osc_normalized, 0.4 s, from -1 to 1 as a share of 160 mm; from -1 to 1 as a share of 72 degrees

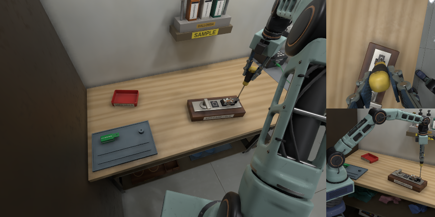R 654 -121 266, 5 -2 -100, -62 -79 -1, 31. Base. Head 12 51. Camera -6 151 735, 62 13 -78, 21 -98 0

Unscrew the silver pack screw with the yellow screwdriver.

[0.002, -0.021, 0.001, -0.002, 0.002, 0.665, 1.00, 0.000, 0.000, 0.000, 0.000, 0.000]
